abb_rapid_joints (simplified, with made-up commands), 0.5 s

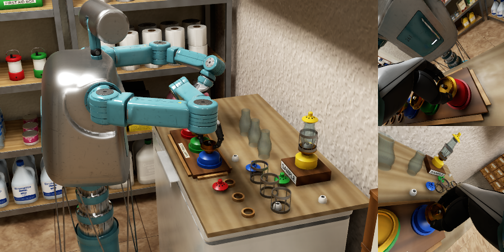R joints 95 30 -94 125 60 -116 138, 429 -158 118, 1 -1 -100, 67 -74 1, 43, tips 12 15 124, 21 75 125, 3 73 124. L joints 92 21 -87 79 122 -98 -102, 424 84 120, -1 -1 -100, 95 31 -1, 42, tips 15 -16 124, 21 -73 125, 3 -73 125. Torso joints 295. Base. Camera -38 -1675 957, 22 87 -44, 97 -26 -2
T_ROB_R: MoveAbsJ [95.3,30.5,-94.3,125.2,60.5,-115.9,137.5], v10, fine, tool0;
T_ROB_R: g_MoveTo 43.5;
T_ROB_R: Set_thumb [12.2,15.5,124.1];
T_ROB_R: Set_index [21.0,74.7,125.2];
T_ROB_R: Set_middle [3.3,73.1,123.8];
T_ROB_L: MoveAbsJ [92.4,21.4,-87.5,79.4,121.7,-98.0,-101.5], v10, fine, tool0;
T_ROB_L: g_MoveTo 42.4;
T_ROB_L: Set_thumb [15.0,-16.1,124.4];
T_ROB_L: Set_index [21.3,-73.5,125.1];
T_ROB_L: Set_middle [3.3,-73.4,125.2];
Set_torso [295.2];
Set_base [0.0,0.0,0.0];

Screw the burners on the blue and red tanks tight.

T_ROB_R: MoveAbsJ [99.5,30.8,-97.2,125.4,63.4,-112.5,137.0], v40, fine, tool0;
T_ROB_R: g_MoveTo 46.1;
T_ROB_R: Set_thumb [12.5,14.4,124.1];
T_ROB_R: Set_index [21.4,77.0,125.3];
T_ROB_R: Set_middle [3.4,74.2,123.9];
T_ROB_L: MoveAbsJ [92.8,22.2,-87.1,80.3,122.1,-97.5,-99.4], v10, fine, tool0;
T_ROB_L: g_MoveTo 45.5;
T_ROB_L: Set_thumb [15.0,-13.7,124.5];
T_ROB_L: Set_index [21.3,-74.7,125.3];
T_ROB_L: Set_middle [3.3,-74.6,125.4];
Set_base [-0.2,0.2,0.0];
